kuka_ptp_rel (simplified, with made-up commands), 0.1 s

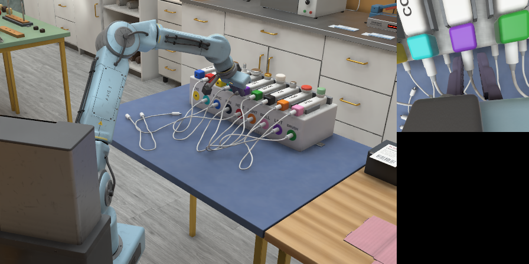R joints -9 39 -55 83 31 51 -35, 647 -273 136, 44 -29 -85, -55 -84 0, 20. Torso joints 344. Camera -834 -489 706, 88 20 -44, 24 -97 2

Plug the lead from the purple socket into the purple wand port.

GRIP(23.6)
